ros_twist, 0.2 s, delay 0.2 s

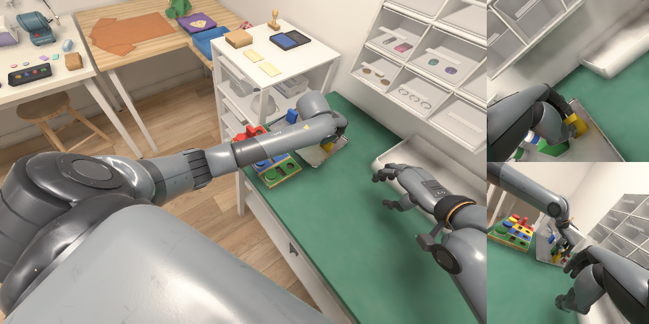R 494 -144 136, 24 20 -95, 73 60 32, 44, tips 17 17 124, 26 77 125, 6 77 125, -15 77 121. L 666 26 57, 9 -6 -99, -88 46 -11, 11, tips 17 -32 123, 25 -60 124, 6 -60 124, -13 -40 61. Base. Camera 111 37 610, 48 29 -83, 52 -85 0

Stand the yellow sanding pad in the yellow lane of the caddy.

right_twist: {linear: {x: 0.000, y: 0.000, z: 0.000}, angular: {x: 0.00, y: 0.00, z: 0.00}}
right_gripper: {position: 0.044}
right_thumb: {thumb_x: 0.000, thumb_y: 0.000, thumb_z: 0.000}
right_index: {index_x: 0.000, index_y: 0.000, index_z: 0.000}
right_middle: {middle_x: 0.000, middle_y: 0.000, middle_z: 0.000}
right_ring: {ring_x: 0.000, ring_y: 0.000, ring_z: 0.000}
left_twist: {linear: {x: -0.002, y: 0.004, z: 0.016}, angular: {x: 0.00, y: 0.00, z: 0.00}}
left_gripper: {position: 0.000}
left_thumb: {thumb_x: 0.000, thumb_y: 0.000, thumb_z: 0.000}
left_index: {index_x: 0.000, index_y: 0.000, index_z: 0.000}
left_middle: {middle_x: 0.000, middle_y: 0.000, middle_z: 0.000}
left_ring: {ring_x: 0.000, ring_y: 0.000, ring_z: 0.000}
cmd_vel: {linear: {x: 0.000, y: 0.000}, angular: {z: 0.00}}
